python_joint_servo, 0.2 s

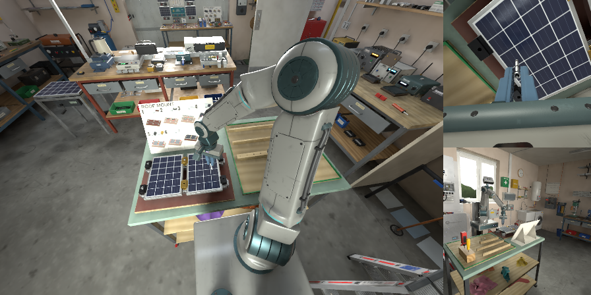R joints 28 19 54 130 -24 42 -107, 402 120 167, 0 -1 -100, 50 86 -1, 9. Torso joints 609. Base. Camera 0 137 737, 64 -11 -76, -17 -99 0
arm.servo_j([0.481, 0.337, 0.936, 2.261, -0.420, 0.729, -1.863])
arm.gripper.move(0.009)
torso.move(0.609)
base.move(0.000, 0.000, 0.000)

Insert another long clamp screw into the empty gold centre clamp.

arm.servo_j([0.309, 0.341, 0.951, 2.230, -0.406, 0.759, -1.695])
arm.gripper.move(0.000)
